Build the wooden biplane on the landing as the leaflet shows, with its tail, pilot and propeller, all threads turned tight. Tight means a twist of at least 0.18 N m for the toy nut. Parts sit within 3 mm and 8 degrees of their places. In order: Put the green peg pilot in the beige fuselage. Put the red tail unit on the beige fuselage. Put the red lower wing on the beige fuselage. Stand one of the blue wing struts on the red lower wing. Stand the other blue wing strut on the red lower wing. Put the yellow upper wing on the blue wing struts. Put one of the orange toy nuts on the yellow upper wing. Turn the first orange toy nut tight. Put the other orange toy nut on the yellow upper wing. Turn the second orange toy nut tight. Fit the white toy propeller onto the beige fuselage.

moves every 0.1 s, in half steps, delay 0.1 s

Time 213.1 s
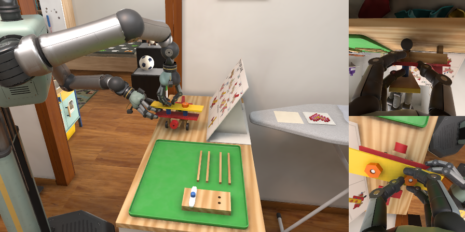C528 R494625530500600497400500499023t500487644i523502642m500528647r477504644e462531467 L477641534582550474530501595048t500530645i523490643m500464647r477491642e353625596

R494496500500598500500e500502506
R494498500500598500500e500504506
R494498503500590500500e498502507
R496498504500572500500
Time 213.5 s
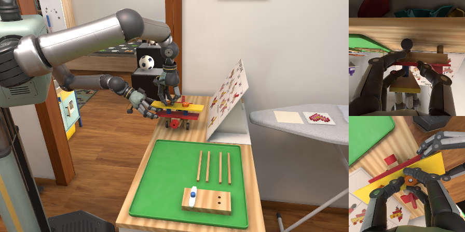C528 R494625529500600497427502568023t500487644i523501642m500528647r477504644e462531467 L477640535582550474530501595048t500530645i523490643m500464647r477491642e353625596

R496498504500556500500t500519491m500477493r500501501e495496510 Lm500527494r500499501
R496498504500550500500
R496498504499546499500
R497498503499548499500e498506510
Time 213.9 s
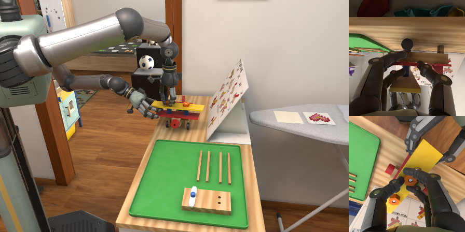C528 R493625529500600497466502594023t500487644i523501642m500527647r477504645e462531466 L478640535583550474529501596048t500531645i523490643m500465647r477491643e354625596

R498498504500548500500e495496510
R498498504500548500500
R498498504499548499500
R498500504499548499500e495500510
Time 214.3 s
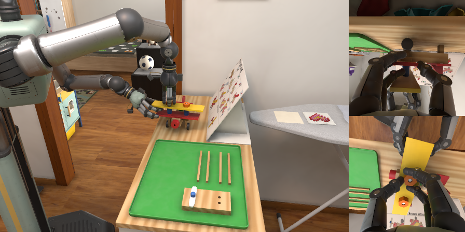C528 R493625529500600497502503600023t500486644i523501642m500527647r477504645e462531466 L478640535583550474529501596048t500531645i523490643m500465648r477491643e354625596

R498498504500548500500
R498498504500548500500t500521489m500482494r500502500
R498498504499548499500m500479493r500502501e495500513
R500498503499546499500m500480494
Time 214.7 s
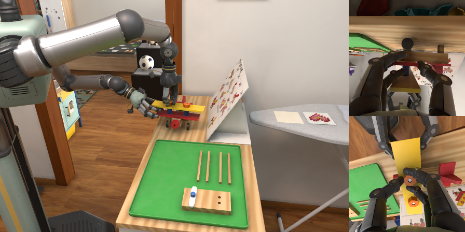C528 R492625529500600498537502593023t500486645i523501642m500526646r477504645e462532466 L478640535583550474529501596048t500531645i523490643m500465648r477491643e354625596

R500498503499542499500e497502511
R500498503500532500500m500481494
R501498501500522500500
R499498496500492500500 L499498499500500500500
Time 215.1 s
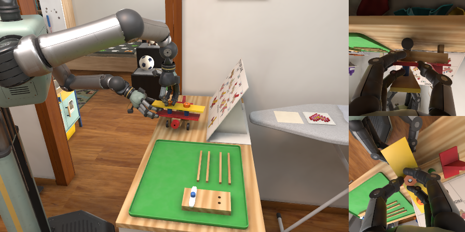C528 R492625529500600497563502578024t500486645i523501642m500527646r477505646e462531466 L478640535583550474530501596048t500531645i523490643m500465648r477491643e354625596

hold
R499498499
L497500497
hold
Rt500511495m500489498
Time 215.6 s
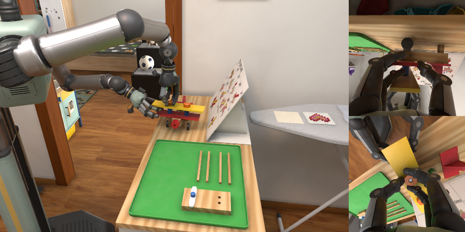C528 R492625529500600498560502580023t500487644i523501642m500528646r477505646e462531466 L478640535583550474530501596048t500530645i523490643m500465648r477491643e354625596

R499500499t500501500m500499500
Rt500499500i500501500m500501500
R500500500r500501500
Rt500500499i500502500m500501500r500502500 Lt500479494m500528493
R499498499t500500499i500502500m500502500r500503500
Rt500497499i500505500m500506500r500506500
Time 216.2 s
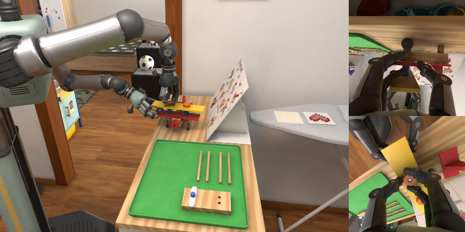C528 R492625529500600497560502580028t500484645i523502642m500529646r477506646e462531466 L478640535583550474530501596048t500530645i523490643m500465648r477491643e354625596

Rt500491500i500515503m500511501r500514501
R497492497t500485500i500521504m500514500r500519501
R497482497i500520504m500512500r500517501
R497474497t500492500m500506500r500511500e491476505
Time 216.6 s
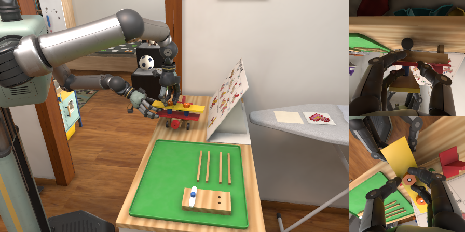C528 R492625529500600497560502580044t500477645i523515644m500538647r477518646e462531466 L478640535583550474530501596048t500530645i523490643m500465648r477490643e354625596

R497470497t500497500i500507501m500499500e488470508
R496474498
Ri500502500m500496500
Rm500497500
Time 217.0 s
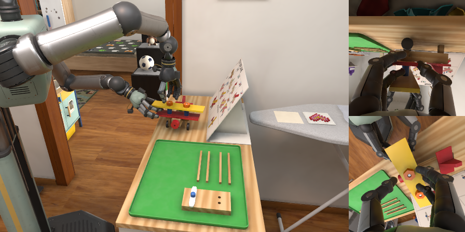C528 R492619529500600497560502580056t500469645i523527646m500542647r477528646e460526466 L478640535583550474530501596048t500530645i523490643m500465648r477490643e354625596

Ri500501500m500497500
R497498497m500497500
Rt500498501i500503501m500499501r500503501
Rt500489504i500520503m500508502r500515502
Rt500473504i500546499m500521502r500544500
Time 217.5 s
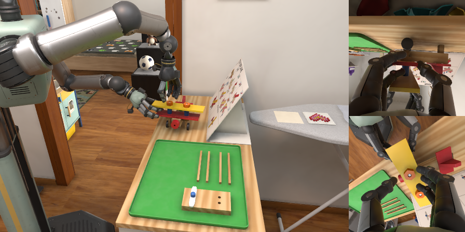C528 R492619529500600497560502580052t500469645i523529647m500538647r477529647e460526466 L478640535583550474530501596048t500530645i523490643m500465648r477490643e354625596

Rt500462500i500560488m500530500r500557492
Rt500464497i500552481m500527498r500556481
Rt500477496r500528486
Rt500487496i500515489r500513491
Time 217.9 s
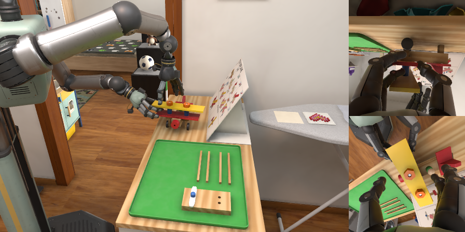C528 R492619529500600497560502580114t500436648i523587640m500567648r477585642e460526466 L478640535583550474530501596048t500530645i523490643m500465648r477490643e354625596

Rt500495498r500508493
hold
R500498492503500497500t500502500m500497500
R502494479509504492500t500507500m500494500
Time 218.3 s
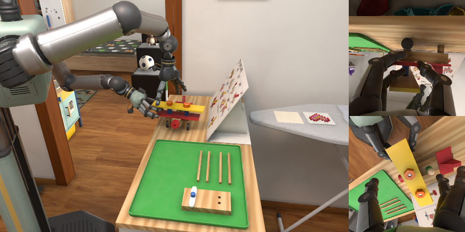C528 R492619529500600497560502580126t500425645i523602630m500574647r477601631e460526466 L478640535583550474530501596048t500530645i523490643m500465648r477490643e354625596

R504490463513510485500t500510500m500491500
R506488448518516481500t500511499m500490499
R509488439521518478500t500509499m500490499
R511488435522520477500t500508500m500490500e507496387
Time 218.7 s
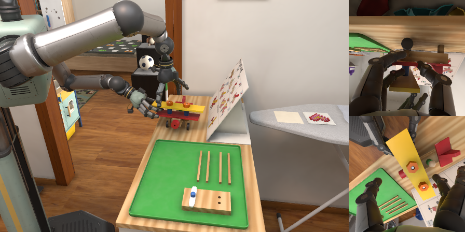C528 R493618523510599506565489575112t500434645i523602629m500564647r477602629e464524450 L478640535583550474530501596048t500530645i523490643m500465648r477490643e354625596

R512488434522522477500t500506500m500490500e500498391
R511490432522522477500t500506500m500489500e494506396
R511492430521522478500t500507500m500488500e490510401
R514492424519524479500t500508500m500488500e484512406
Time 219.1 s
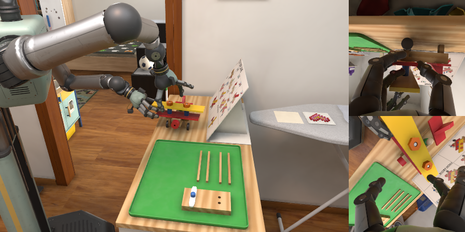C528 R496616509529594519572465560091t500442645i523602629m500551647r477602629e464524426 L478640535583550474530501596048t500530645i523490643m500465648r477490643e354625596

R514492421516526479500t500508500m500488500
R513494417516530479500t500508500m500489500
R512494413515530484500t500508500m500489500
R513496406512532486500t500509500m500488500e469518425
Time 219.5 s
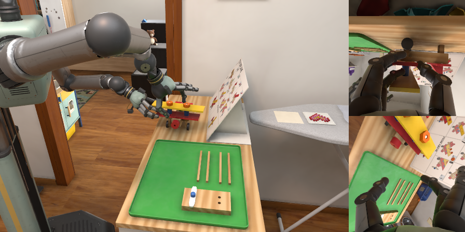C528 R500614492548584524575446539070t500450645i523602629m500537647r477602629e460527405 L478640535583550474529501596048t500530645i523490643m500465648r477490643e354625596

R514498400510534488500t500509500m500489500e464516429
R514500397509536492500t500509500m500495500e462520429
R514502394509536497500t500510500m500496500e459524432
R514506392510536502500t500511500e453528432
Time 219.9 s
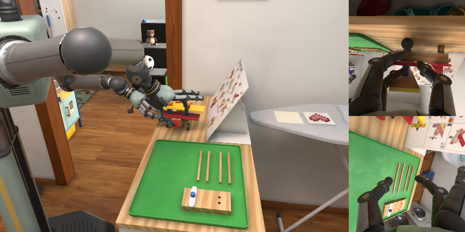C528 R503614470560578518576437515048t500460645i523602629m500525647r477602629e452532388 L478640535583550474529501596048t500530645i523490643m500465648r477490643e354625596

R510508393511534506500t500512500e449528436
R510510390512534510500t500503499m500495499
R510512393515530516500t500509497i500497503m500485495r500497503
R508516400518526519500t500503500i500501500m500501500r500501500
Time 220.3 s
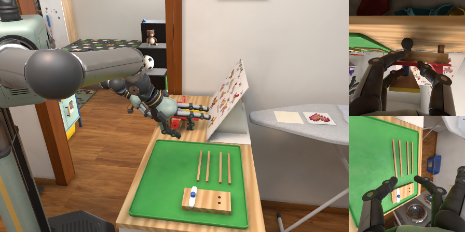C528 R506616446560579509580441488035t500470645i523602629m500523647r477602629e439538372 L478640535583550474529501596048t500530645i523490643m500465648r477490643e354625596

R508520403522524521500t500504500m500499500r500500501
R506522410525518521500m500508502r500501499
R504524417526514519500
R503528427526512519500
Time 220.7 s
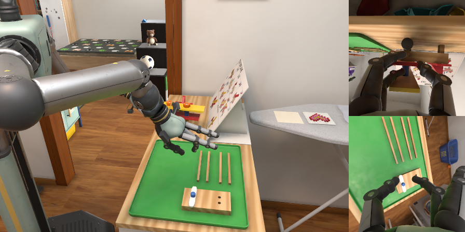C528 R508621425549586513584458466027t500474645i523602630m500519646r477602630e424548360 L478640535583550474529501596048t500530645i523490643m500465648r477490643e354625596

R504534434529510519500i500502498
R504538442532508520500
R503540456530504518500
R504540472526502517500
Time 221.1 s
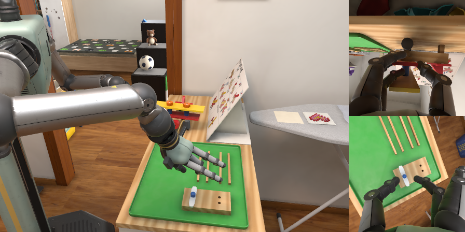C528 R509629411537588530586480452031t500475645i523601631m500523646r477603629e416552356 L478640534583550474529501596048t500530645i523490643m500465648r477490643e354625596

R503536486521502514500
R502528496515502508500
R500518500510502505500
hold
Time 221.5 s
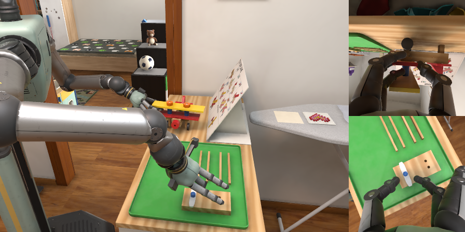C528 R510637407528585544586498449031t500475645i523601631m500523646r477603629e418552358 L478640534583550474529501596048t500530645i523490643m500465648r477490643e354625596

hold
R497498500500500500500
hold
hold
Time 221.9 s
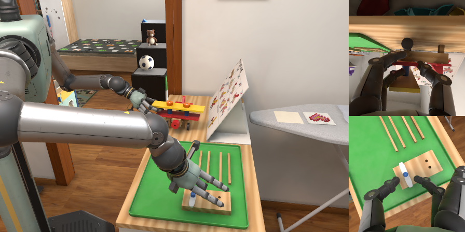C528 R510638407527585545586500448031t500475645i523601631m500523646r477603629e419552358 L478640534583550474529501596048t500530645i523490643m500465648r477490643e354625596

hold
hold
R496496504
hold
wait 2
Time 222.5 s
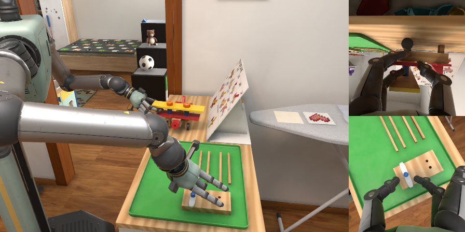C528 R510638407527585545586500449031t500475645i523601631m500523646r477603629e419552358 L478640534583550474529501596048t500530645i523490643m500465648r477490643e354625596

R500514508
R501532516499498499500
R501540516
R502536514t500501500i500502498m500499500
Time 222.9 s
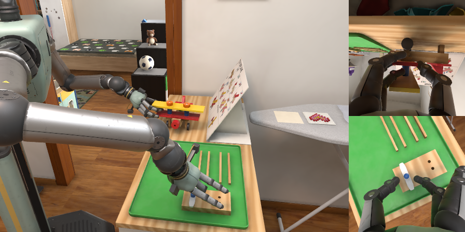C528 R510643409527585545586499449031t500475645i523601631m500523646r477603629e421552359 L478640534583550474529501596048t500530645i523490643m500465648r477490643e354625596

R502532511t500504500m500496500
R500524508
R498512504t500504500i500502498m500496500
Rt500504500m500496500
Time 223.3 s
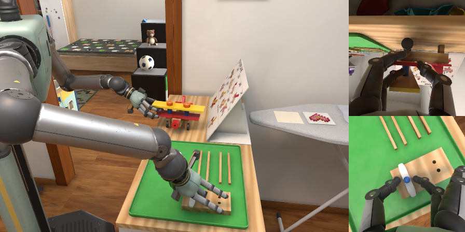C528 R511650411527585545586499449024t500478645i523600631m500520646r477603629e425553361 L478640534583550474529501596048t500530645i523490643m500465648r477490643e354625596

Rt500504500m500496500
Rt500504500m500496500
Rt500504500m500496500
Rt500504500m500496500
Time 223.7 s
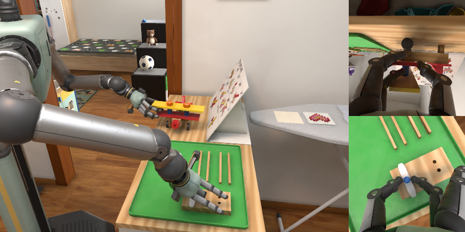C528 R511650411527585545586499449016t500482645i523600632m500515646r477603629e425553361 L478640534583550474529501596048t500530645i523490643m500465648r477490643e354625596

Rt500504500m500496500
Rt500501500m500497499
R497494503t500507497i500500499m500488495r500496503
R497476503t500513494i500497502m500480490r500494505
R499456501497498497500t500515493i500494504m500478489r500494505
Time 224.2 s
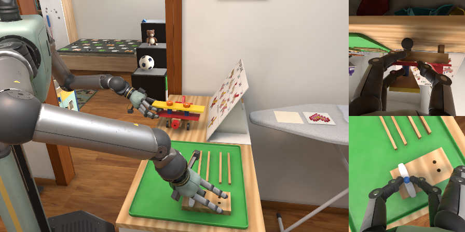C528 R511649411527585545586499449011t500484645i523598633m500513646r477601631e425553361 L478640534583550474529501596048t500530645i523490643m500465648r477490643e354625596

R495440507489486485500i500495504m500478490r500494505
R495432518477470472500i500497502r500494505
R494432538466458461500i500499501r500493505
R493434563456448453500i500499501r500493504
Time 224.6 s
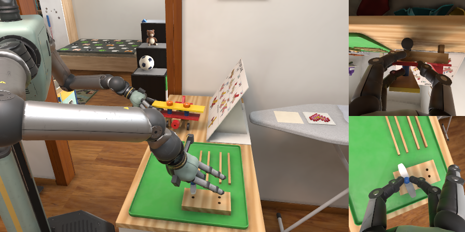C528 R511636413534585540591481464009t500485644i523590639m500512646r477594636e420552358 L478640534583550474529501596048t500530645i523490643m500465648r477490643e354625596

R493448583452444452500i500497502m500478489r500494504
R492460595451442453500i500498501r500493504
R491474599452440460500r500493504
R491484602453436464500
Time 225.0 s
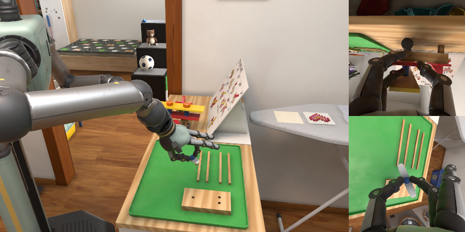C528 R510626431549583527582445517009t500485644i523586642m500512646r477585642e421551359 L478640535583550474529501596048t500530645i523490643m500464648r477490643e354625596

R492494606459430467500
R490500604463428472500r500497501
R490504604467422473500e556484543
R489508600473418474500
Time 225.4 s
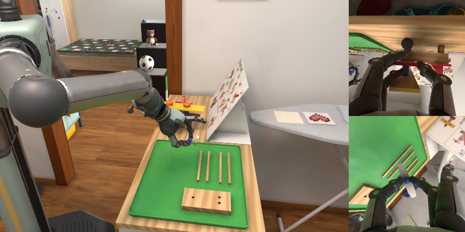C528 R509625454553579530544444570009t500485644i523584643m500512646r477580644e434548367 L478640534583550474529501596048t500530645i523490643m500465648r477490643e354625596

R491514593481416474500r500498501
R491520587490418474500
R493524580497418473500e530510529
R493526578504416472500
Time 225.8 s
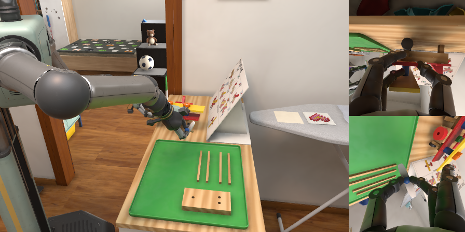C528 R507629475542575551482452586009t500485644i523584643m500512646r477578645e443548374 L478640535583550474529501596048t500530645i523490643m500465648r477490643e354625596

R492530573511418468500
R489534568517422465500
R488536555521432467500
R488532543521444470500
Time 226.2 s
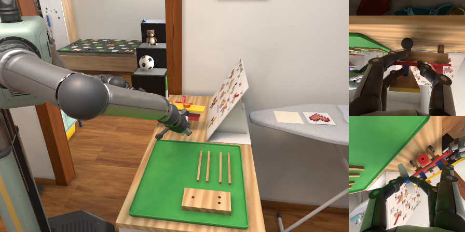C528 R505637491520562576427458554009t500485644i523584643m500512646r477578645e450552381 L478640535583550474529501596048t500530645i523490643m500464648r477490643e354626596

R489526529518458475500e524530535
R489518521516470482500e519522529 Le500494497
R491510511510484490500
R496502504 Lt500481495m500529492
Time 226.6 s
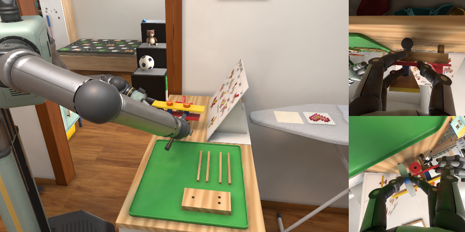C528 R503642498505550586409466525009t500485644i523584643m500512646r477578645e455559388 L478640535583550474529501596048t500530645i523490643m500464648r477490643e354626596

hold
hold
R486508505500498500500
R474518510501494501500
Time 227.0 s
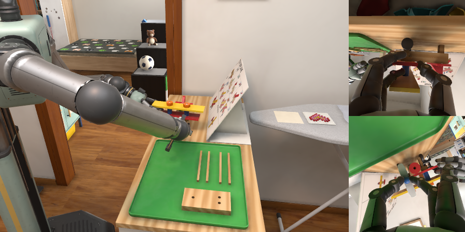C528 R502642498505549587409466524009t500485644i523584643m500512646r477578645e455559389 L478640535583550474529501596048t500530645i523490643m500465648r477490643e354625595

R466522513501492501500
R467520514503492500500
R475516517
R489508518
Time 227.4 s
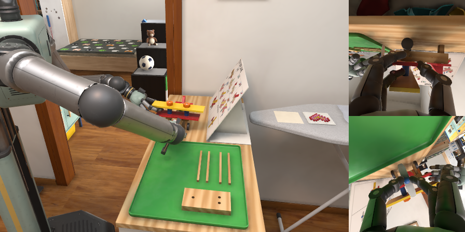C528 R496647501499548588408465518009t500485644i523584643m500512646r477578645e456562391 L478640535583550474529501596048t500530645i523490643m500465648r477490643e354625595

R497500511500498500500
hold
R497498500500500500500
hold
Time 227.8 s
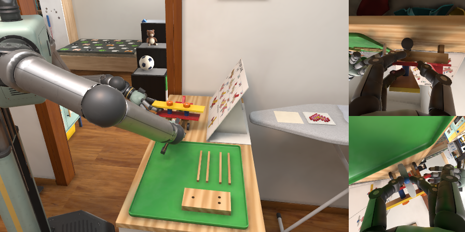C528 R495648503498548588408465517009t500485644i523584643m500512646r477578645e457563392 L478640535583550474529501596048t500530645i523490643m500465648r477490643e354625595

hold
R497498503
R498498504501500499500
R500498508
R501500510
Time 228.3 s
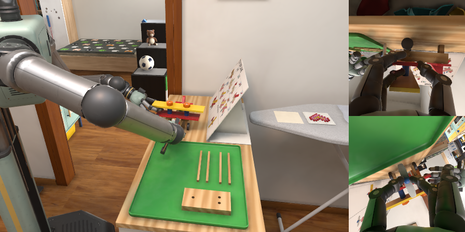C528 R495648503499548588408465518009t500485644i523584643m500512646r477578645e457564393 L478640535583550474529501596048t500530645i523490643m500465648r477490643e354625595

R500498511
R500498511
R501498510
R501498510
